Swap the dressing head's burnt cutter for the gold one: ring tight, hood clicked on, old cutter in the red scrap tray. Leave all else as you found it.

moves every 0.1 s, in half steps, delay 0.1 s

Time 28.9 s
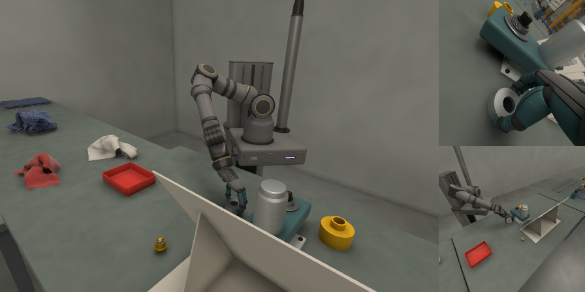C523 R516611395501600500553499415049t513508605i517570605m503569605e488528484

hold
Rt499519498
hold
hold
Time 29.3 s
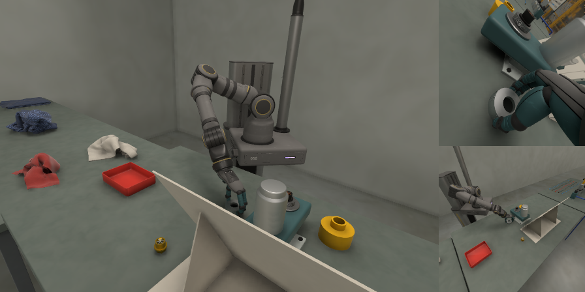C523 R516612395500600500553500415049t512508605i517570606m503569605e488528484

R502500498
hold
hold
Rt502519498
hold
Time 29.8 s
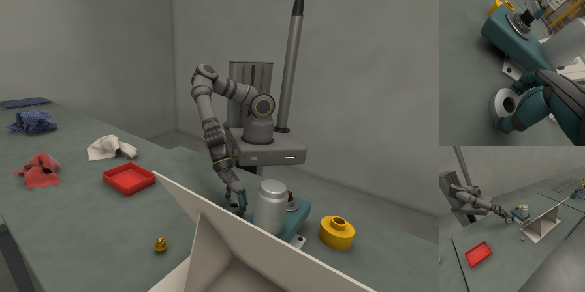C523 R516612395500600500553500415051t511506604i518570605m503570606e488528484

hold
Rt501510499i500494499m500496499
Rt499500500i500499500m500499500
Rt500499500i500501500m500501500
Rt500499500i500502500m500502500
Rt500499500i500502500m500503500
Rt500498500i500503500m500503500
Rt501492500i500508500m500508500
Rt501493500
Rt501496500
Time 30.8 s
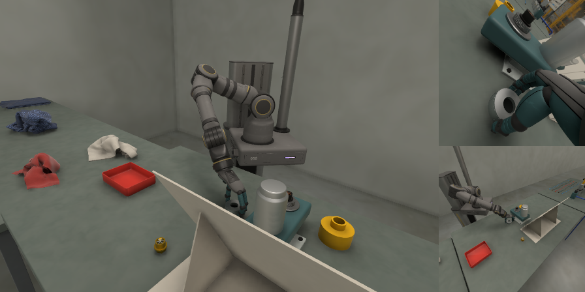C523 R516612395500600500553499415065t512500605i518578606m503577606e488528484

Rt501499500
R500488500
R500462500
R512432494500502500500t500501500
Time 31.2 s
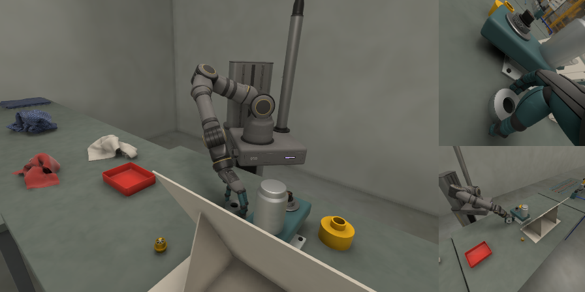C523 R516610395500600500553499415068t512499605i518579605m503579605e488527485

R533406485500508500500t500506501i500496501m500498500
R563398472502514502500t500502500i500498500
R597406457502522500500t500504500i500496500m500495500
R624418448502526500500t500507500i500492500m500491500
